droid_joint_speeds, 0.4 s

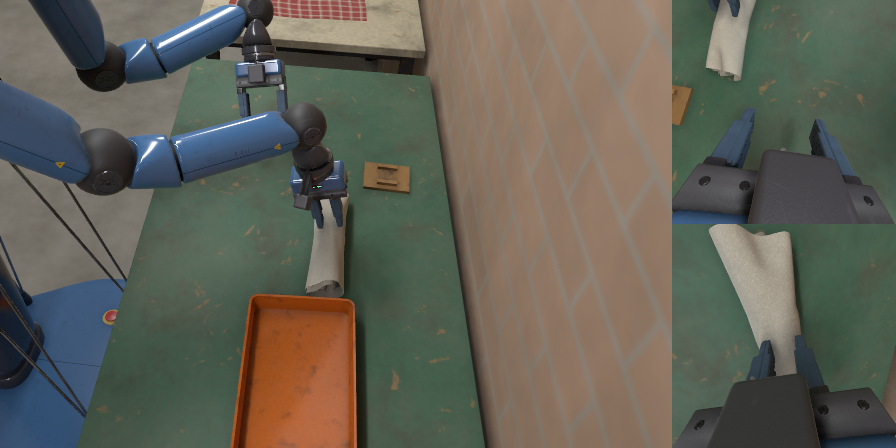R joints -30 37 56 -8 -80 -63, 632 65 843, 26 0 -96, 96 5 26, 27. L joints 29 9 101 42 -112 -105, 475 274 886, 19 -61 -77, -98 -4 -21, 68. Torso joints 677. Camera 641 -739 1708, 0 68 -74, 99 9 8

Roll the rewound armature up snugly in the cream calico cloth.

[0.04, 0.24, -0.42, 0.00, 0.18, -0.02, 0.73, 0.00, 0.00, 0.01, 0.00, 0.00, 0.00, 0.28, 0.000]
